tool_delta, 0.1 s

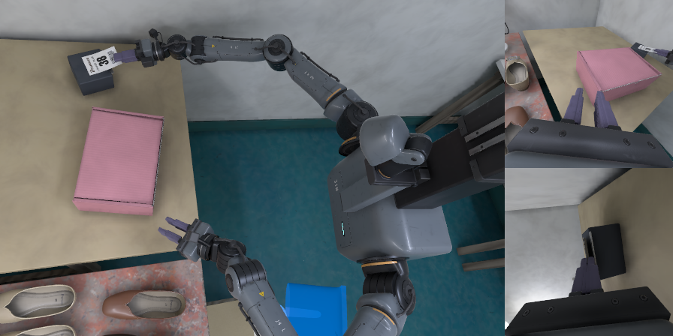R -187 1079 800, -94 25 -22, 23 97 12, 0. L 26 988 207, -77 48 43, 49 0 87, 24. Base. Camera 1173, 24 90 37, 97 -26 0

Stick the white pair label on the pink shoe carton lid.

R502473489500500500501 L508502512497499502497 B500500500
